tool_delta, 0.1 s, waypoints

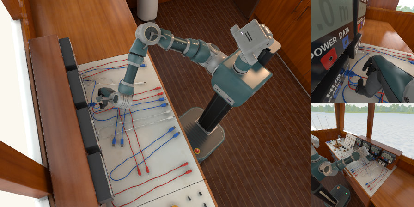R -207 1085 560, -48 87 -12, -27 -1 96, 15, tips 17 26 107, 18 67 108, 7 44 74, -10 40 65, -22 40 58. Base. Camera 1985, 7 89 46, 100 -8 0

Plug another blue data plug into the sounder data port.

R467525432516505475497t500502499i500500500m500500500r500500502l500500500 B500500499
